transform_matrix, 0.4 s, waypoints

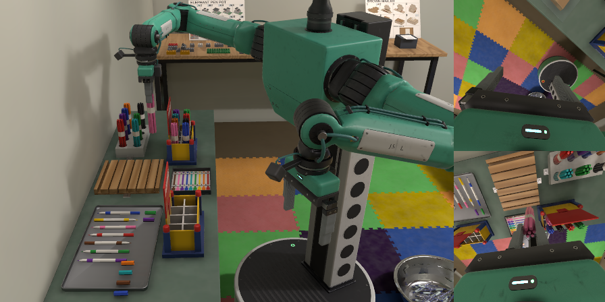R 498 -305 295, 0 -1 -100, -40 -91 1, 25. L 436 515 321, 0 0 -100, 0 -100 0, 110. Base. Camera 880 1067 850, -39 -79 -48, -90 44 0
right matrix: 0.915 -0.404 -0.001 0.498 -0.404 -0.915 -0.009 -0.305 0.003 0.009 -1.000 0.295; gripper: 0.025
left matrix: 1.000 -0.001 -0.002 0.436 -0.001 -1.000 -0.001 0.515 -0.002 0.001 -1.000 0.321; gripper: 0.110
base: 0.000 0.000 0.000

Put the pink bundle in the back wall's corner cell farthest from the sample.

right matrix: 0.915 -0.403 0.000 0.492 -0.403 -0.915 -0.004 -0.154 0.002 0.004 -1.000 0.282; gripper: 0.000
left matrix: 1.000 -0.001 -0.002 0.436 -0.001 -1.000 -0.003 0.516 -0.002 0.003 -1.000 0.321
